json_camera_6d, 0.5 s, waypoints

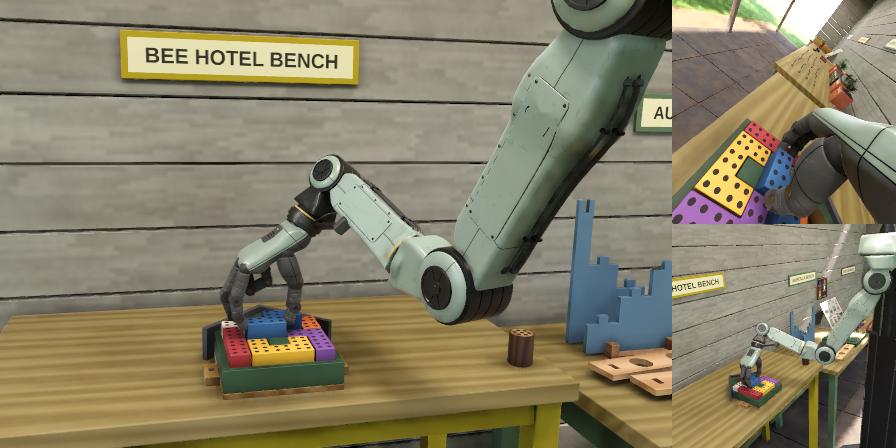R -120 158 1143, -2 98 21, -97 3 -25, 61, tips 19 16 149, 31 96 150, 8 96 150, -13 52 67. Base. Camera 460, 2 -98 -18
{"arm": {"position": [-0.120, 0.158, 1.143], "rotation": [0.248, 0.212, -0.945, -0.969, 0.033, -0.246], "gripper": 0.061, "thumb": [0.019, 0.016, 0.149], "index": [0.031, 0.096, 0.150], "middle": [0.008, 0.096, 0.150], "ring": [-0.013, 0.052, 0.067]}, "base": [0.000, 0.000, 0.000]}

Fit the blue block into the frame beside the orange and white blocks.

{"arm": {"position": [-0.120, 0.168, 1.144], "rotation": [0.247, 0.214, -0.945, -0.969, 0.033, -0.246], "gripper": 0.046, "thumb": [0.021, 0.047, 0.143], "index": [0.030, 0.080, 0.148], "middle": [0.007, 0.081, 0.147], "ring": [-0.013, 0.052, 0.068]}, "base": [0.000, 0.000, 0.000]}
